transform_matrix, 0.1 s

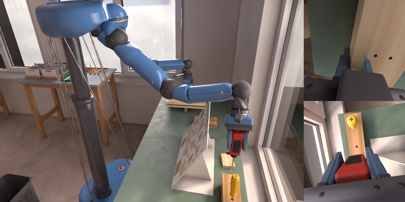R 342 -803 1066, -21 -25 -94, -79 61 1, 46. L 630 -24 926, 4 5 -100, -64 -77 -7, 19. Base. Camera -235 -1308 1648, 36 81 -46, 90 -43 -6
right matrix: -0.577 -0.790 -0.207 0.342 -0.748 0.613 -0.254 -0.803 0.328 0.008 -0.945 1.066; gripper: 0.046
left matrix: 0.769 -0.638 0.041 0.630 -0.639 -0.767 0.052 -0.024 -0.002 -0.066 -0.998 0.926; gripper: 0.019
base: 0.000 0.000 0.000

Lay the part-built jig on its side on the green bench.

right matrix: -0.613 -0.758 -0.221 0.328 -0.714 0.652 -0.254 -0.814 0.337 0.002 -0.941 1.062; gripper: 0.036
left matrix: 0.770 -0.636 0.042 0.628 -0.638 -0.769 0.052 -0.024 -0.001 -0.067 -0.998 0.926; gripper: 0.000
